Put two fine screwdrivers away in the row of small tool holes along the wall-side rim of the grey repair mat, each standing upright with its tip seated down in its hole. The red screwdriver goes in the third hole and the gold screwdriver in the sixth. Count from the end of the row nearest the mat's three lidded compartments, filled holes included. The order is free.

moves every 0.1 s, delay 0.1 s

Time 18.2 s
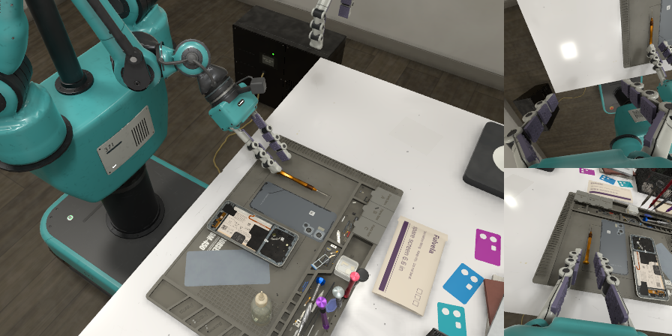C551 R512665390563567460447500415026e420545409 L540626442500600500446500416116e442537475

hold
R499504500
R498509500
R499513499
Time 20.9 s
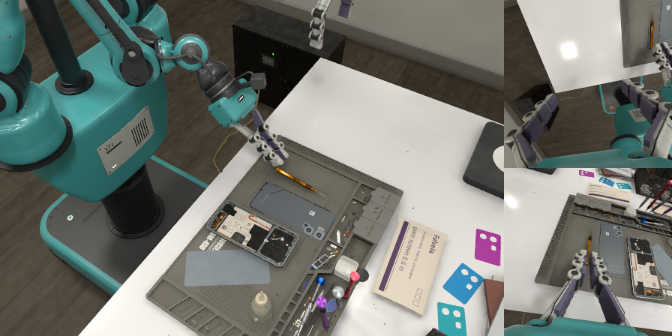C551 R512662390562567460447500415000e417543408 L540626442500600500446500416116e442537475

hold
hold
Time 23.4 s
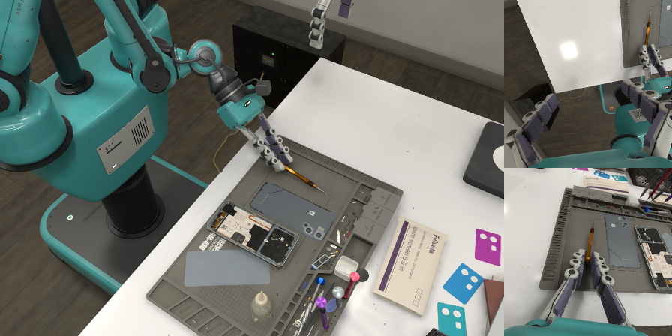C551 R515671394560564452437500422013e430551414 L540626442500600500446500416116e442537475

hold
R499498500
R499496500
R499492500
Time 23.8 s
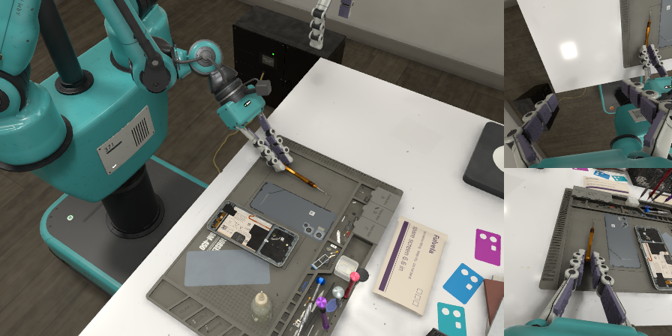C551 R515671394560564452437500422013e430551414 L540626442500600500446500416116e442537475

R499486499
R499481499
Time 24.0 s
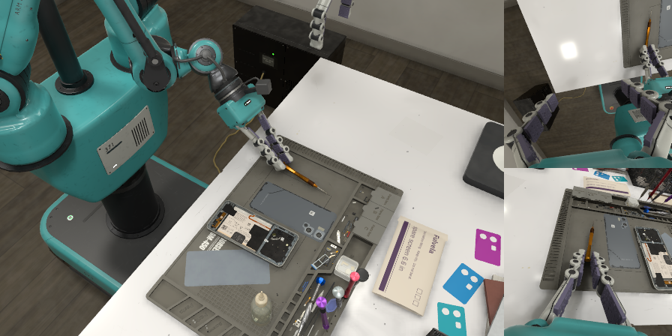C551 R515670394559565452437500422013e429551414 L540626442500600500446500416116e442537475

R499478499
R498477500
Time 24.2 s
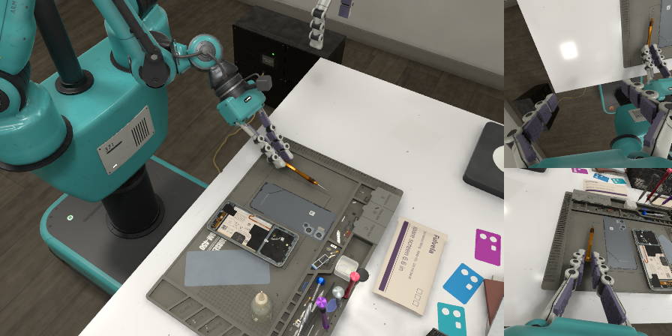C551 R515667394559565452437500422013e427549414 L540626442500600500446500416116e442537475

R498480500
R499484500
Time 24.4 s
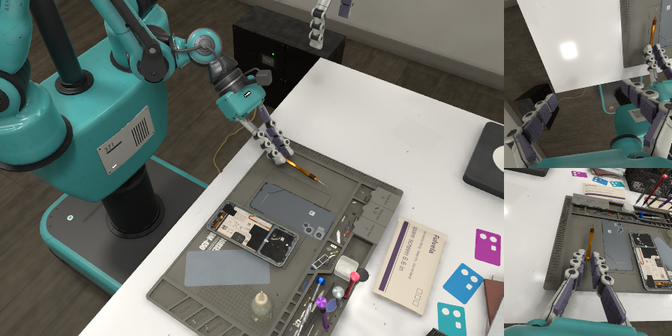C551 R515664394559565452437500422013e423547413 L540626442500600500446500416116e442537475

hold
R499494500
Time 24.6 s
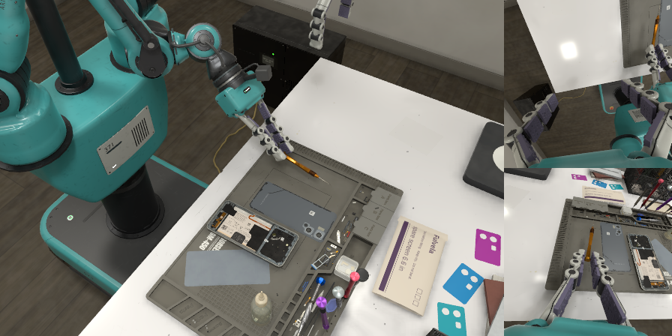C551 R515662394559565452437500422013e421545412 L540626442500600500446500416116e442537475

hold
hold
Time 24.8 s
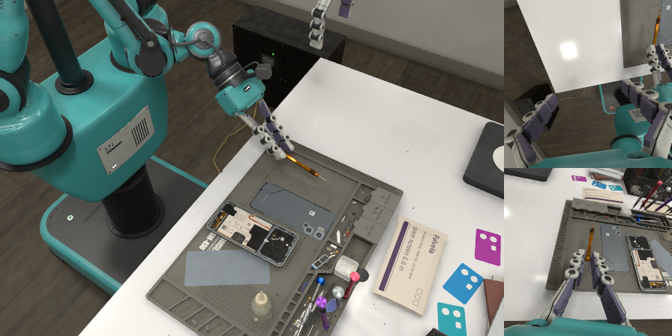C551 R515661394559564452437500422013e420545412 L540626442500600500446500416116e442537475

hold
R501491497
R504482493501501499500
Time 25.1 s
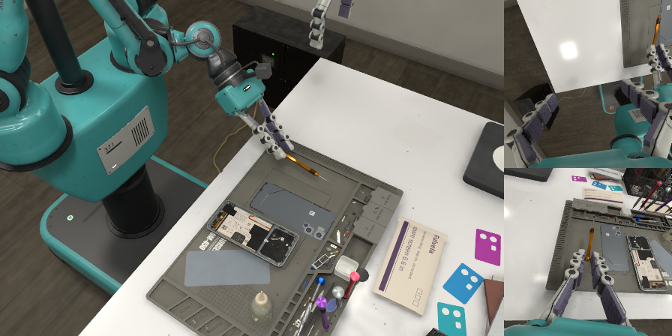C551 R515661394560564452437500422013e420545412 L540626442500600500446500416116e442537475

R509468482504504499500
R514456471508508499500
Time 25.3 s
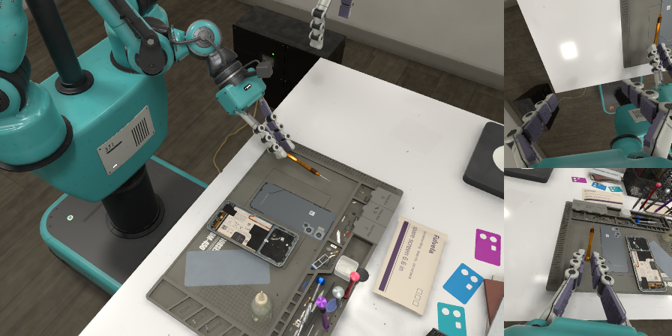C551 R515659393559565452437500422013e418544411 L540626442500600500446500416116e442537475

R519447458515515498500
R522444450522521496500
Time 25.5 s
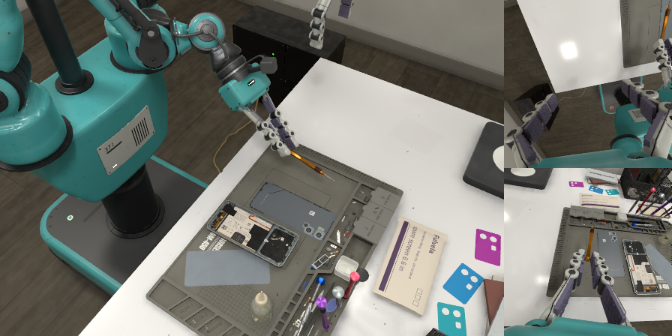C551 R517654390558566452435503424013e413542409 L540626442500600500446500416116e442537475

R522446446529528494500
R521449445533533493500
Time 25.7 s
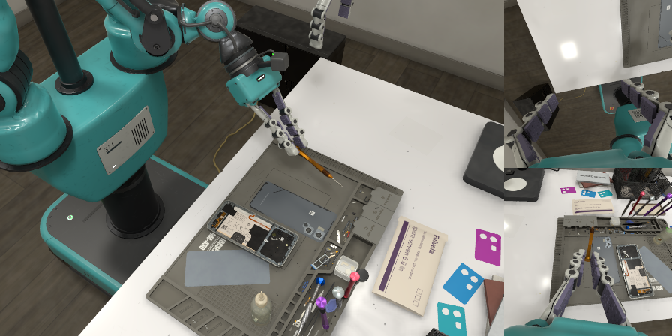C551 R521646383554571454428510432013e407540406 L540626442500600500446500416116e442537475

R519453445536537492500
R518457446537540492500
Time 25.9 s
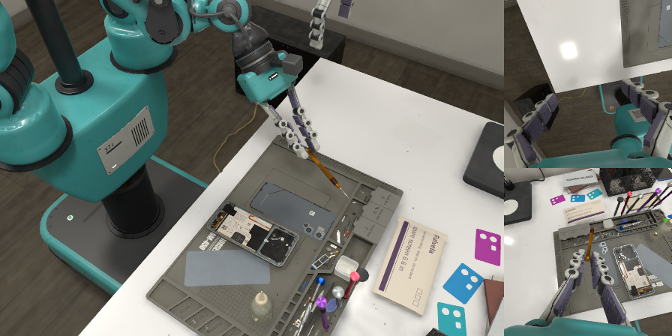C551 R525638375548577458418523447013e403539403 L540626442500600500446500416116e442537475

R517460446537541491500
R516462445537542491500
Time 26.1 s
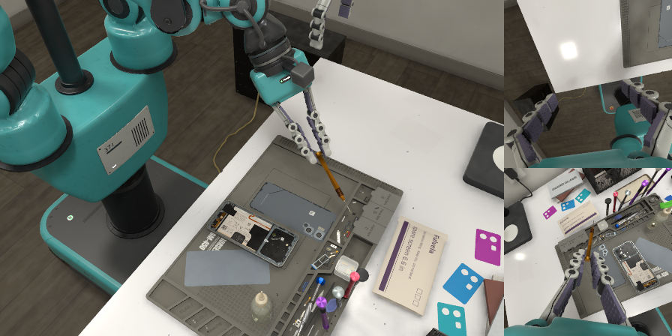C551 R528631366543583465411534471013e404539401 L540626442500600500446500416116e442537475

R515464445537542490500
R514465444537542489500
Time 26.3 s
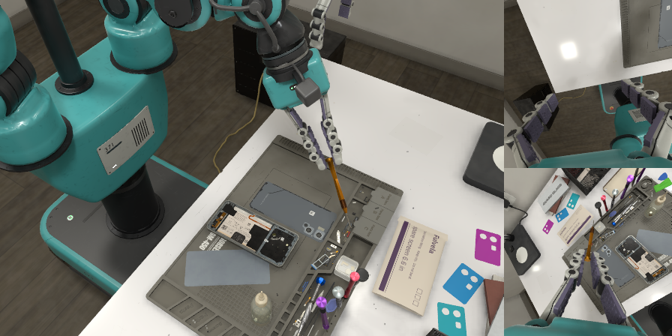C551 R531626358540588473409541499013e406540398 L540626442500600500446500416116e442537475

R514467443537542488500
R513469442537542488500
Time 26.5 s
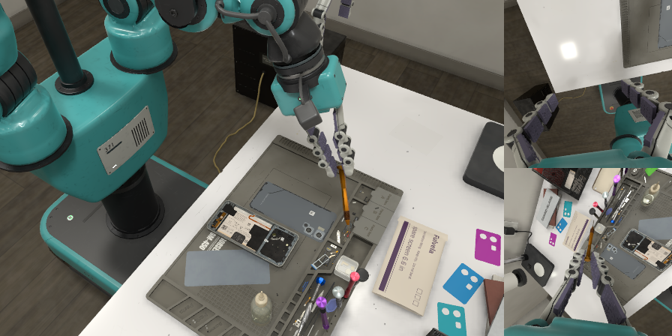C551 R533621350539590482414543528013e409541394 L540626442500600500446500416116e442537475

R512473440537542487500
R510478437536541487500
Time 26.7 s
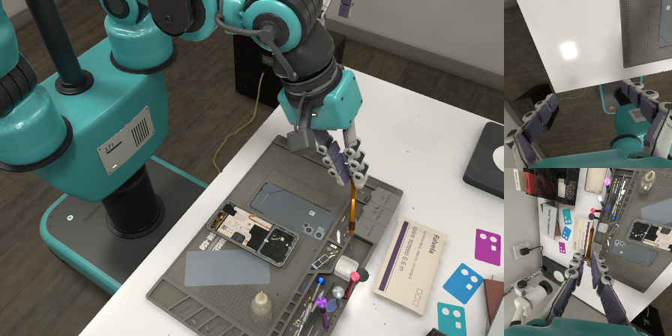C551 R535616341541591491426539554013e412543390 L540626442500600500446500416116e442537475

R506488433534539486500
R501501431532536487500
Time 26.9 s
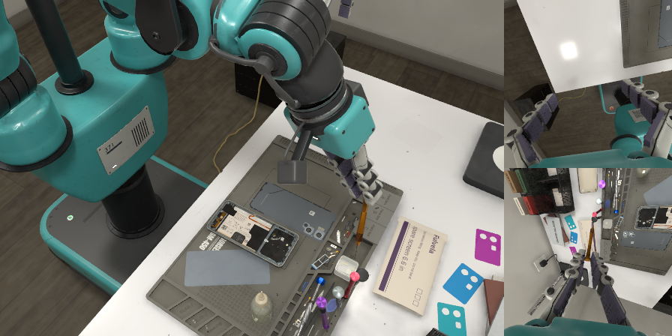C551 R538612331546589499443530576013e415545385 L540626442500600500446500416116e442537475

R492525440527530488500
R483546454521523490500
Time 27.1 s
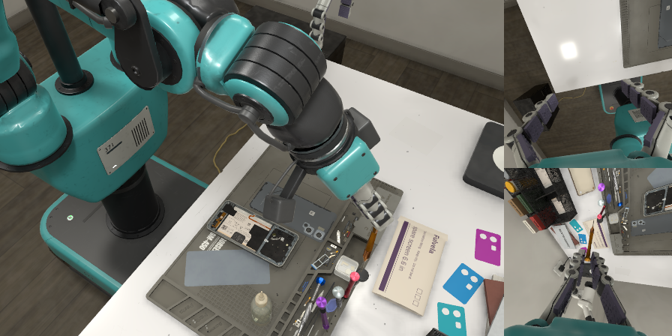C551 R539612321552585505462518590013e417547379 L540626442500600500446500416116e442537475

R478559473514515494500
R477561488
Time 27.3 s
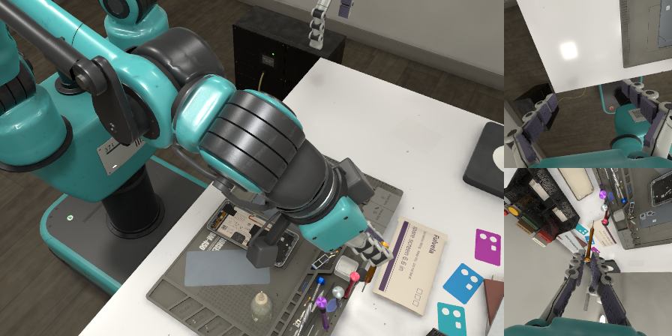C551 R537617312558581508476507597013e418549374 L540626441500600500446500416116e442537475

R481554497
R485545501501501500500
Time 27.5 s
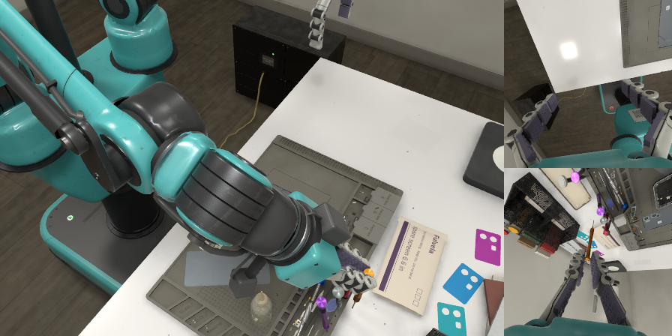C551 R534627309561578509482502598013e417550372 L540626441500600500446500416116e442537475

R489532502
R492522502
